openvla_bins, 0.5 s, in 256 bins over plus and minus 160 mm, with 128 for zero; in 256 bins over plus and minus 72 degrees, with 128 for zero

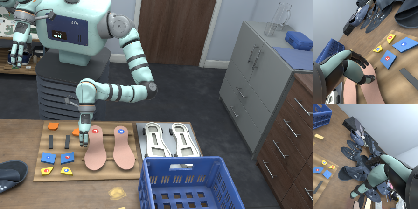R -443 -156 1043, -16 80 58, -10 57 -81, 81, tips 13 -10 103, 18 89 104, 3 90 105. L -292 142 1238, -16 80 58, -20 -60 77, 32, tips 13 -17 104, 18 -61 105, 4 -62 105. Base. Camera 961, 16 -80 -58

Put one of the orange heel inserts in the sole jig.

128 128 128 128 128 128 255 128 128 128 128 128 128 128 128 128 116 110 151 120 180 157 163 128 135 128 128 121 128 128 121 128 128 128 128
